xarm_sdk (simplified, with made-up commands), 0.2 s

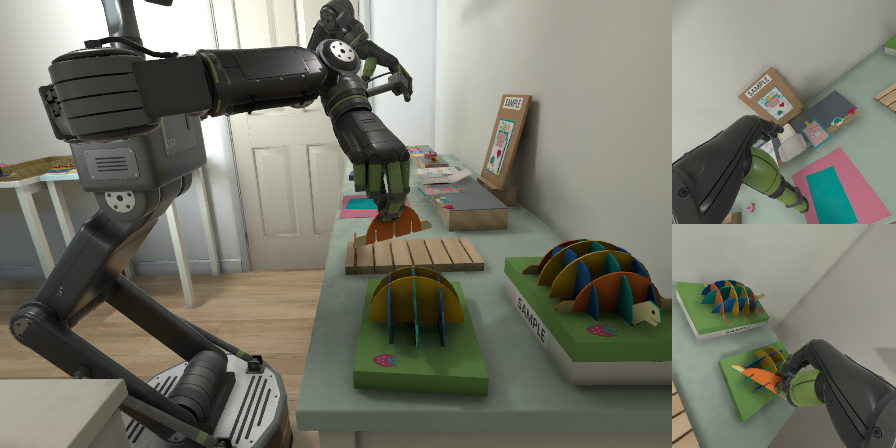R 551 -370 150, 2 -4 -100, 49 -87 4, 0, tips 15 41 124, 23 53 125, 7 53 125, -10 43 56, -22 42 51. L 575 133 286, 0 0 -100, -100 0 0, 96, tips 15 12 123, 21 -106 124, 4 -106 125, -13 -107 122, -28 -104 102. Camera 525 -885 312, -8 94 -33, 100 7 -7
right.set_servo_cartesian([550.8, -369.6, 149.7, 177.6, -0.1, 29.4])
right.set_gripper_position(0)
right.move_thumb(14.9, 41.2, 124.1)
right.move_index(23.3, 53.2, 125.5)
right.move_middle(6.6, 53.4, 125.1)
right.move_ring(-9.8, 42.6, 55.9)
right.move_little(-22.0, 42.1, 50.7)
left.set_servo_cartesian([575.0, 133.2, 285.6, 179.9, 0.1, -90.0])
left.set_gripper_position(850)
left.move_thumb(15.0, 12.0, 123.1)
left.move_index(21.1, -105.6, 124.2)
left.move_middle(4.0, -106.2, 125.3)
left.move_ring(-12.6, -106.9, 121.5)
left.move_little(-28.1, -104.4, 102.2)

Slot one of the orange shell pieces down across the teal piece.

right.set_servo_cartesian([553.8, -395.1, 149.2, 177.3, 0.3, 20.4])
right.move_thumb(16.8, 55.8, 118.8)
right.move_index(21.8, 44.7, 122.4)
right.move_middle(6.0, 46.7, 121.2)
right.move_ring(-9.9, 42.8, 55.8)
right.move_little(-21.3, 41.3, 51.1)
